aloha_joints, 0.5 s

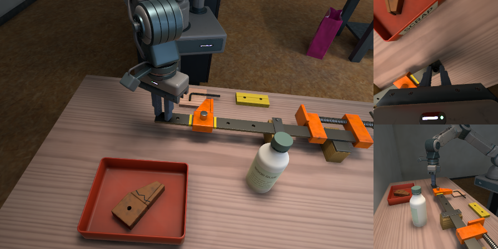R joints 46 54 60 85 -48 69 -117, 631 -114 71, 1 1 -100, -68 -74 -1, 20. Torso joints 468. Camera 1030 -160 475, -65 18 -74, 20 98 5
[0.808, 0.938, 1.040, 1.482, -0.832, 1.196, -2.043, 0.18, 0.468]

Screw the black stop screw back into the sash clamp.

[0.806, 0.936, 1.035, 1.481, -0.828, 1.195, -2.029, 0.08, 0.468]
